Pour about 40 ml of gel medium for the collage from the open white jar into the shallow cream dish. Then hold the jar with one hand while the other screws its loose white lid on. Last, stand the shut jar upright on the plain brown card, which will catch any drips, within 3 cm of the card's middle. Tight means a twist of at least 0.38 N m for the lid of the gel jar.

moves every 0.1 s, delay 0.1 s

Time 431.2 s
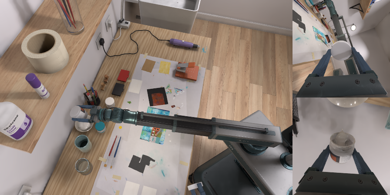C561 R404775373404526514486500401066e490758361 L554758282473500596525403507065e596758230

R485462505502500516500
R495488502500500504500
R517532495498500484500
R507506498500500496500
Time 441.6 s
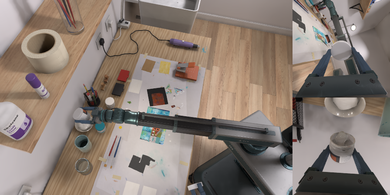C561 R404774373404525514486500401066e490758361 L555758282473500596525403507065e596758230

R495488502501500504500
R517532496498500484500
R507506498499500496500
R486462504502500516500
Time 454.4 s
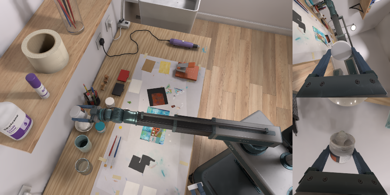C561 R402770374403518514486500401066e488758362 L554758282473500596525403507065e596758230

R507506498499500496500
R486462504502500516500
R495488501501500504500
R517532495498500484500
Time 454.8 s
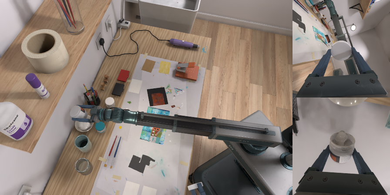C561 R402770374403518514486500401066e488758362 L554758282473500596525403507065e596758230

R507506498499500496500
R486462505502500516500
R495488502501500504500
R517532495498500484500
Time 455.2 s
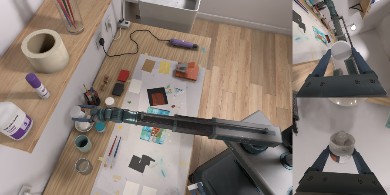C561 R402770374403518514486500401066e488758362 L554758282473500596525403507065e596758230

R507506498499500496500
R486462504502500516500
R495488502501500504500
R517532495498500484500
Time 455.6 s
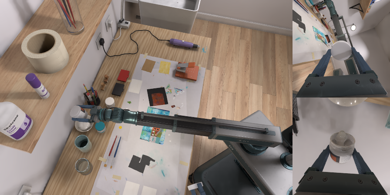C561 R402770374403518514486500401066e488758362 L554758282473500596525403507065e596758230

R507506498499500496500
R486462504502500516500
R495488502501500504500
R517532495498500484500
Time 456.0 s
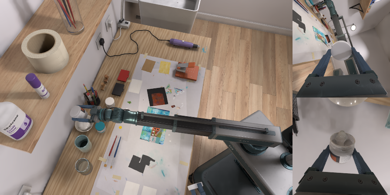C561 R402770374403518514486500401066e488758362 L554758282473500596525403507065e596758230

R507506498499500496500
R486462504502500516500
R495488502501500505500
R517532495498500484500
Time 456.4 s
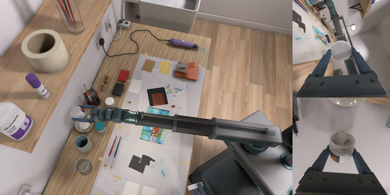C561 R402770374403518514486500401066e488758362 L554758282473500596525403507065e596758230

R507506498500500496500
R485462504502500516500
R495488502500500505500
R517532496498500484500
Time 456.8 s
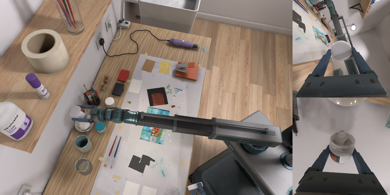C561 R401770374403518514486499401066e488758362 L554758282473500596525403507065e596758230

R508506498500500496500
R486462504502500516500
R495488501500500504500
R516532495498500484500
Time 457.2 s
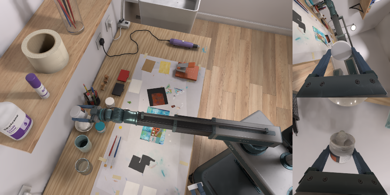C561 R402770374403518514486499401066e488758362 L554758282473500596525403507065e596758230

R507506498500500496500
R486462505502500516500
R495488502500500504500
R516532495498500484500
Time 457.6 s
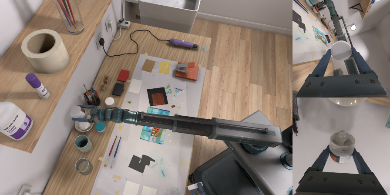C561 R402770374403518514486499401066e488758362 L554758282473500596525403507065e596758230

R507506498500500496500
R486462505502500516500
R496488502500500504500
R517532495498500484500
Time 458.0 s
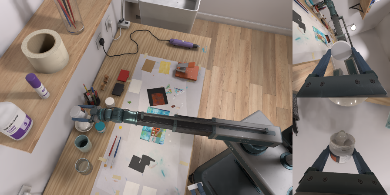C561 R402770374403518514486499401066e488758362 L554758282473500596525403507065e596758230

R507506497500500496500
R485462504502500516500
R495488502500500505500
R517532496498500484500
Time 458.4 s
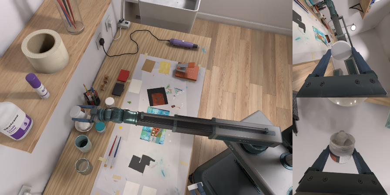C561 R401770374403518514486499401066e488758362 L554758282473500596525403507065e596758230

R507506498500500496500
R486462504502500516500
R495488502500500504500
R517532496498500484500
